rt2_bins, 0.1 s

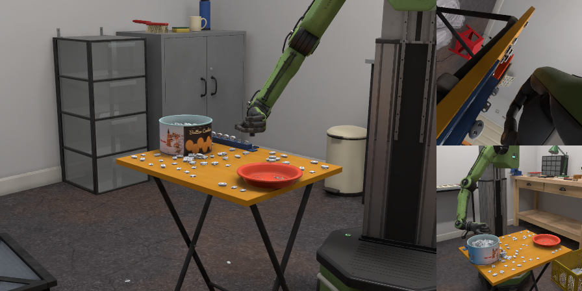R 258 -479 62, 92 -39 -4, 39 92 -2, 0, tips 17 40 106, 19 52 108, 7 44 67, -10 42 59. Base. Camera 1869 233 444, -87 -43 -24, -44 90 1

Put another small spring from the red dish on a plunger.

0 128 128 129 128 128 128 255 128 128 128 128 128 128 128 128 128 128 128 128 128 128 128
